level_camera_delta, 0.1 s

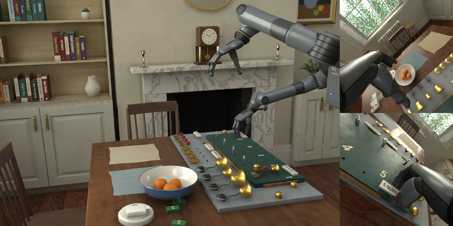R 401 596 1876, 0 100 1, -98 0 -20, 30, tips 16 24 124, 26 70 125, 6 70 125, -13 40 67. L 219 178 1372, 0 100 0, 100 0 3, 96, tips 17 13 122, 29 -106 123, 6 -107 125, -18 -107 121. Base. Camera 654, -1 24 97, 100 3 0

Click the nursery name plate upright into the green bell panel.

R500502499500500500499t500500500i500500500m500500500r500500499 L500500500 B500500500
